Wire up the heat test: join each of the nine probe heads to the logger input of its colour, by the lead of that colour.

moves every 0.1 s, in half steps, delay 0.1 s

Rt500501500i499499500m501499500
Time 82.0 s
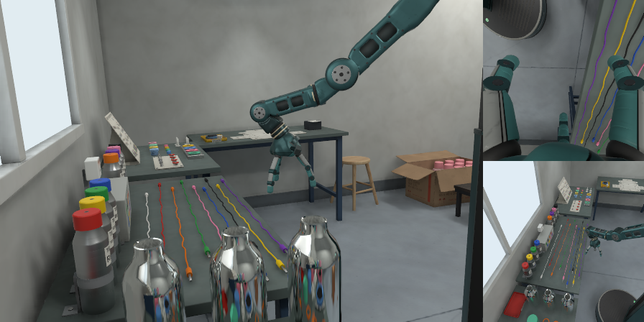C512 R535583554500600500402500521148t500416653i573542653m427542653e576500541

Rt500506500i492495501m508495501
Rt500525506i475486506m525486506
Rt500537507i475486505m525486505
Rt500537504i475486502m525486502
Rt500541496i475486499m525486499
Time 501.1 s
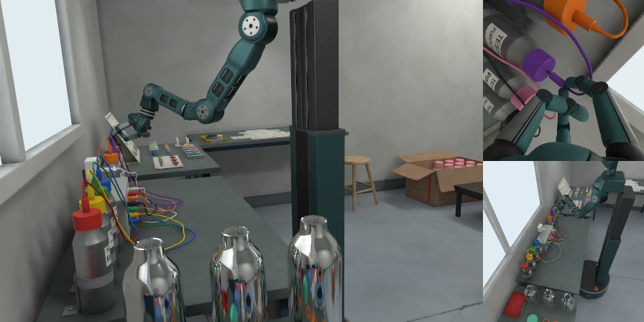C512 R374550630414546477456411489018t500530607i510506652m490506652e472526611

Ri485491493m515491493
Ri483490491m517490492
R500502500i480488487m519489488
Ri479488486m521488486
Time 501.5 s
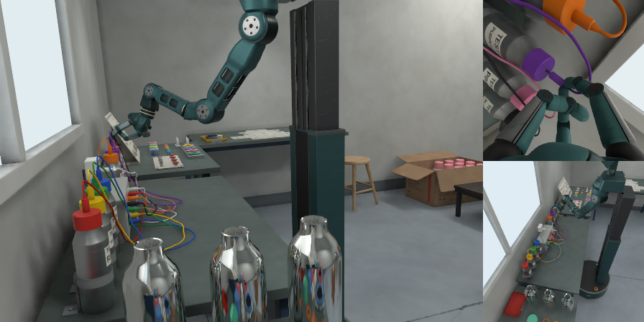C512 R375549630414545477456411489016t500530607i509505654m491505654e472526611

hold
hold
R498506498
R498510498
R498516498
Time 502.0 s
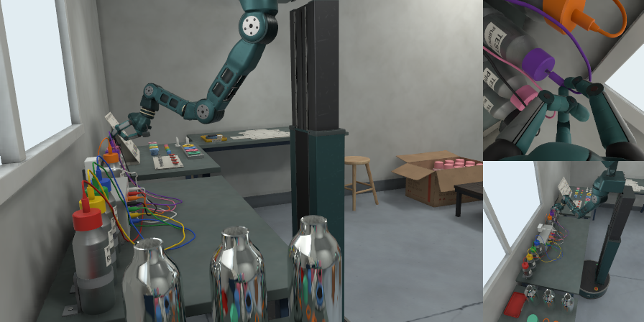C512 R374550630414545478456411489016t500530607i509505653m491505653e472526611

R498522498
R500528498
R500534498
R498536498
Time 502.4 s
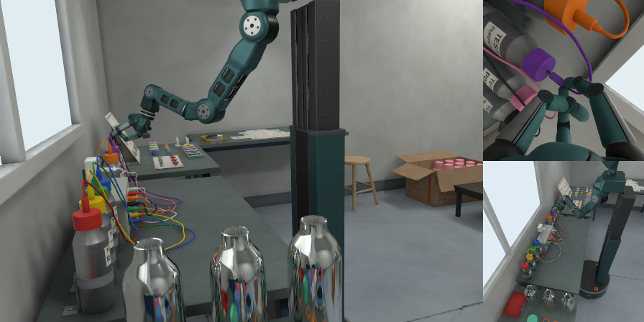C512 R375551630413544478457410489016t500530607i509505653m491505653e473527610

R496530499
Ri493496495m506496495
Rt500500499i490494492m509495493
Ri488493491m511494492
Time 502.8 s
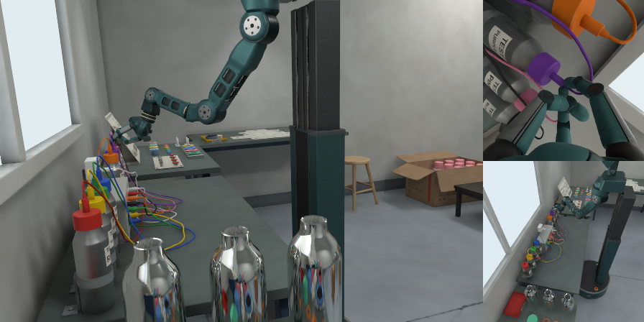C512 R375553630413544478458410489018t500529607i509505653m490505653e473527610

Ri484491488m516491489
Ri480488486m520488486
R498510498i481489487
R500502498
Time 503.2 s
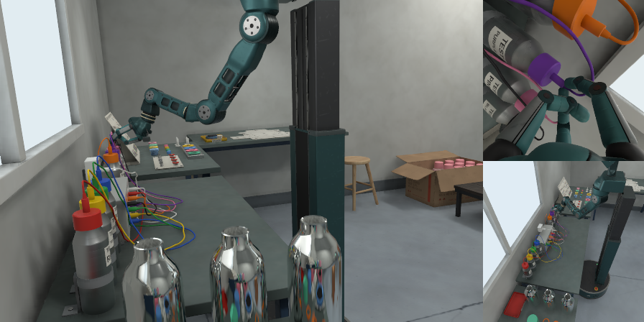C512 R374553630413544478457410489017t500530606i509505651m491505651e473527610

R498498498
R498496498
hold
R500496498
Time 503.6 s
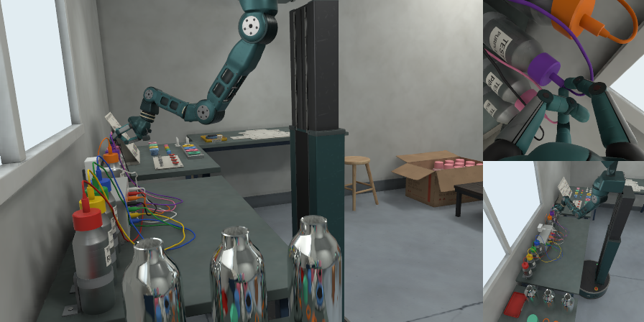C512 R374553630414546478455411489016t500529606i509505651m491505651e473527610

hold
hold
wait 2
Ri511506499m489506499
Rt500500501i510506499m490506499
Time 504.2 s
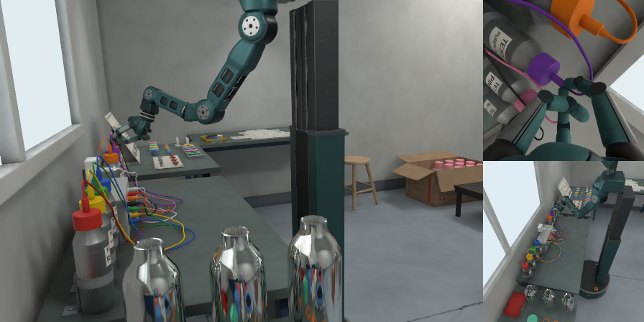C512 R374553630414546478455411489017t500530606i509505651m491505651e473526610

R500496500i510506499m490506499
Ri507504501m493504501
Ri501500502m500500502
R500502500i498499502m503498502
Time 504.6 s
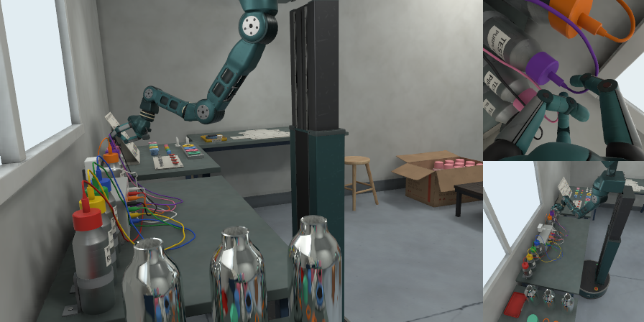C512 R374552629414546477456411489032t500530607i519511650m481511651e472526610

Ri497498502
hold
hold
hold
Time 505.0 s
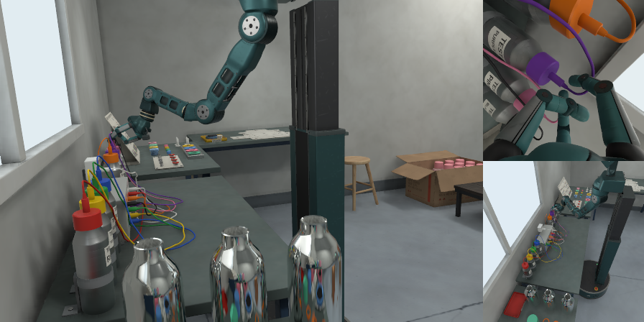C512 R374552629414546477456411489028t500530607i516509652m484509652e472526610

R519492504502502500500
R540484506
R565476496506506501500
R582470482513510501500
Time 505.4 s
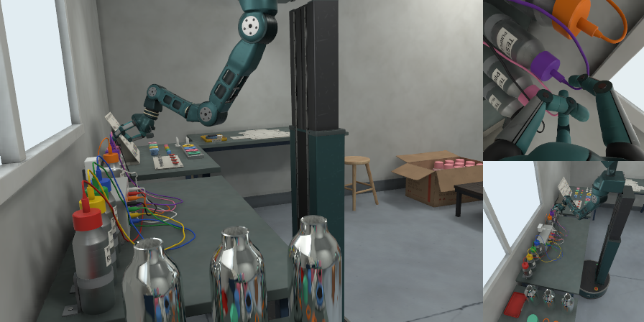C512 R380550630414546479455411488027t500530607i516509652m484509652e475528610

R597470456517516502500
R606474434519522504500
R607482419517522504500
R604490416513520505500
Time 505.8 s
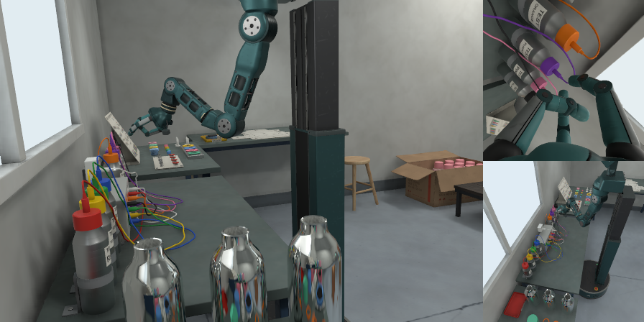C512 R403544618411546499455413482027t500529607i516509652m484509652e496541595

R599500409507514503500
R593508402502510502500
R579510395500504502500
R565510385498498502500
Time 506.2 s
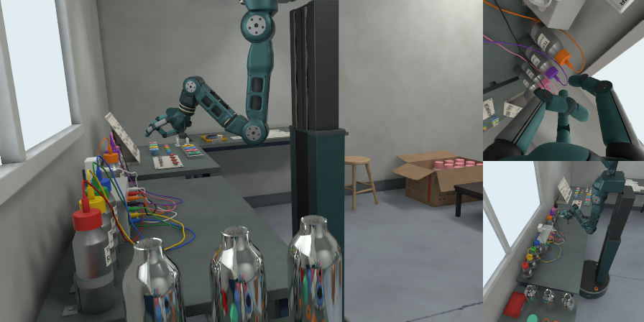C512 R422545597411544508455412483027t500530607i516509652m484509652e518544586

R549506379495494503500
R540504373493492504500
R537502371489488505500
R540498373487484505500
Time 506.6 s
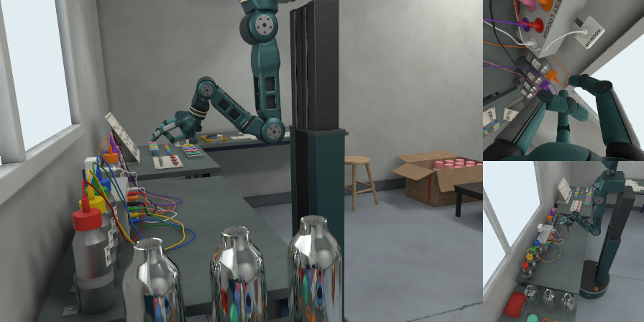C512 R432545570409542502458410485027t500529607i516509652m484509652e525544588

R549496377485482505500
R557500379484480501500
R563510386483480498500
R564522398486480493500
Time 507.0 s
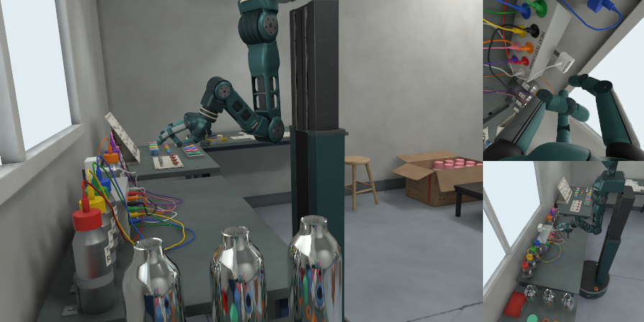C512 R443545545409539487462408490027t500530607i516509652m484509652e524544591

R556536418492484490500
R544544439498490490500
R528538461500494492500
R518528478501496494500
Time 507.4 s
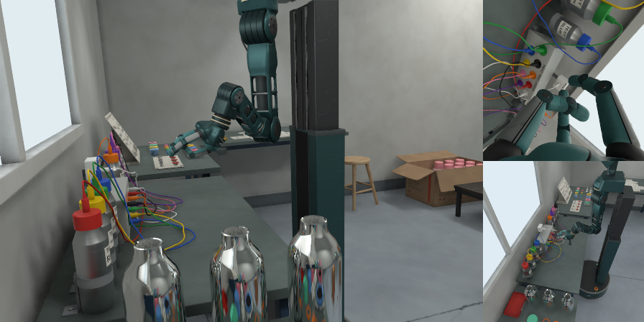C512 R452553531413544479457410490027t500530607i516509652m484509652e522544592

R510516490501496496500
R505508495
hold
hold
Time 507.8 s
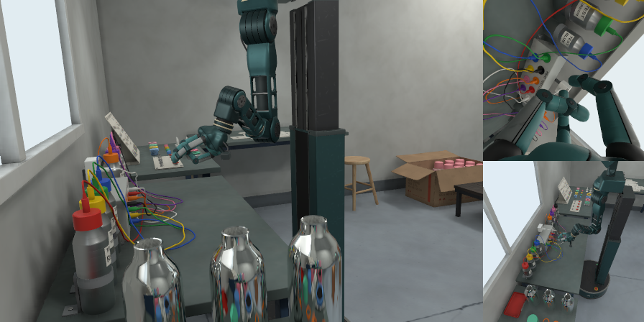C512 R454555529414546478456411489027t500530607i516509652m484509652e522544592

hold
hold
hold
hold
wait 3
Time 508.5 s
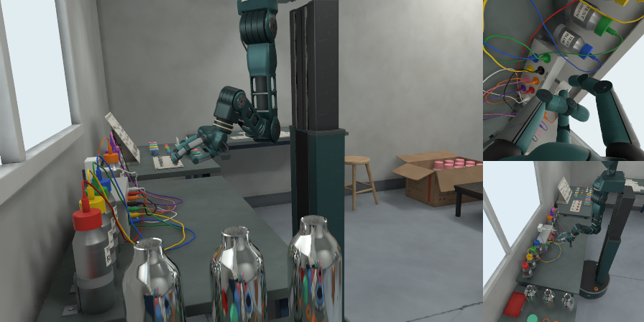C512 R454555529414546478455411489027t500530607i516509652m484509652e522544592

hold
hold
hold
hold
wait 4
